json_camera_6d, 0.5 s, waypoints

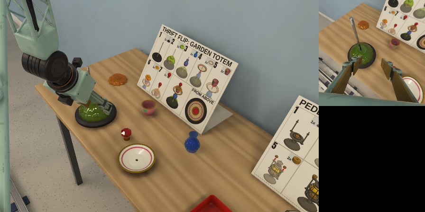R -231 -2 1072, 19 33 92, 92 26 -28, 78. Base. Camera 807, 1 -77 -64
{"arm": {"position": [-0.231, -0.002, 1.072], "rotation": [0.338, -0.906, 0.253, 0.921, 0.265, -0.284], "gripper": 0.078}, "base": [0.000, 0.000, 0.000]}

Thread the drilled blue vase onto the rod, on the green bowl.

{"arm": {"position": [-0.056, 0.052, 0.991], "rotation": [0.594, -0.780, 0.196, 0.742, 0.438, -0.507], "gripper": 0.082}, "base": [0.000, 0.000, 0.000]}
